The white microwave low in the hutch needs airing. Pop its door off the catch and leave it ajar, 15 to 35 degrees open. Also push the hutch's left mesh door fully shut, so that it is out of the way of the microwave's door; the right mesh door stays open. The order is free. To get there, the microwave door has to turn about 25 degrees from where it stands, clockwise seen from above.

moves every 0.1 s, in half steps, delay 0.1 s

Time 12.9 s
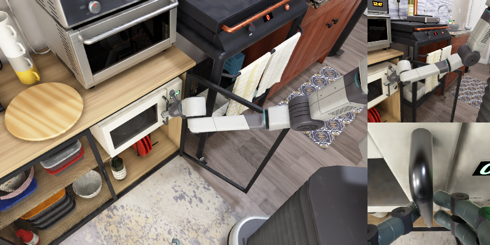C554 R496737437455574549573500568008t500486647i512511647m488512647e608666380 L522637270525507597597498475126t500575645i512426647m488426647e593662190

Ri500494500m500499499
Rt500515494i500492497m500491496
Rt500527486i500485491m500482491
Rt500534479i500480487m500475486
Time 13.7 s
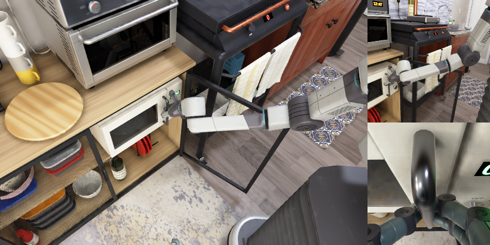C554 R496737437455575549573500568000t500490645i512498642m488510646e608667380 L522637271525507597597498475126t500575645i512426647m488426647e593662190

R515502478e528502503
R518502473
R523502459
R528502448e540516455
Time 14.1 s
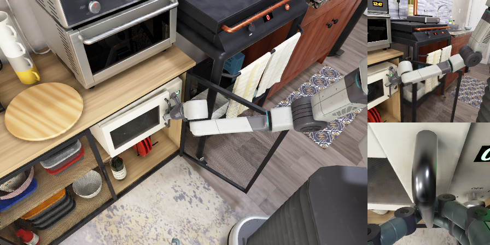C554 R499737432455575549573499568000t500490645i512498642m488510646e613668378 L522637271525507597597498475126t500575645i512426647m488426647e593662190

R530502439500502502500
R529502435t500528483i500493496m500474487
R525502434t500529482m500474486
R520502433500502500500t500530481i500492496m500473486e532508457
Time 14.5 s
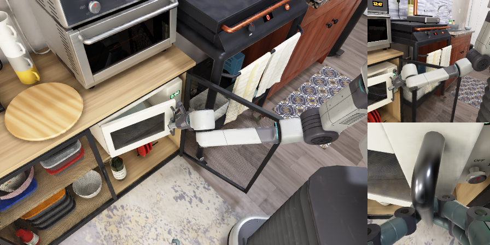C554 R505737419455574549574500567000t500490645i512497642m488509646e620671367 L522637270525507597597498475126t500575645i512426647m488426647e593662190

R516502442i500488493m500474486e524508449
R511502454e518504458
R506502474
hold
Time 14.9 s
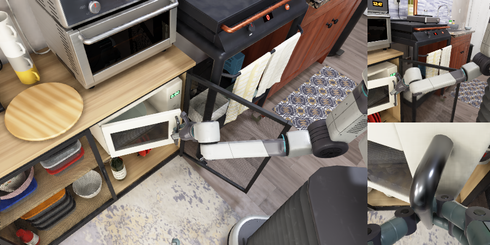C554 R508737408456575550574500567000t500490645i512496641m488509646e622672358 L522637270525507597597498475126t500575645i512426647m488426647e593661190

hold
R502502500
Rt500523487i500492495m500480491
Rt500508497i500497499m500493498
Rt500499500i500501500m500501500
Rt500499500i500501500m500501500
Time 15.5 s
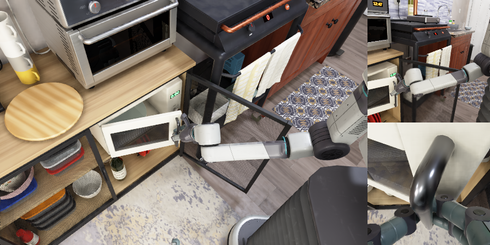C554 R508737408456575550574500567000t500489646i512496642m488509646e623672358 L522637271525507597597498475126t500575645i512426647m488426647e593662190

Rt500499499i500502500m500502500
Rt500499499i500503500m500502500
Rt500496499i500509501m500506500
Rt500493499i500516503m500507500
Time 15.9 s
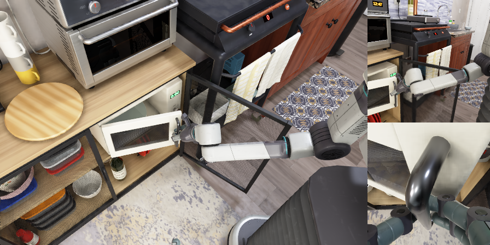C554 R509737408455574550574500567003t500485645i512499642m488512646e623672358 L522637271525507597597498475126t500575645i512426647m488426647e593662190

Rt500493500i500516504
Rt500497500i500513503
R499502496t500498500i500509502m500504500
R506498490t500494500i500512501m500509500
